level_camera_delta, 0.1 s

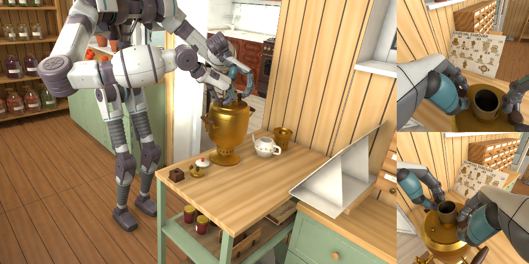R 114 399 1160, 15 87 48, 95 0 -31, 16, tips 22 41 153, 34 77 154, 9 78 154. L 203 399 1244, -3 90 -43, -100 1 9, 16, tips 22 -40 152, 34 -75 154, 9 -78 154. Base. Camera 708, 2 43 90, 100 -5 0

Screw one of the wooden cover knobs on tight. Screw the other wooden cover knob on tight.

R499500502500530500485t502522493i498488497m499488496 L502500502499530501484t503472490i497513495m499512494 B500500500
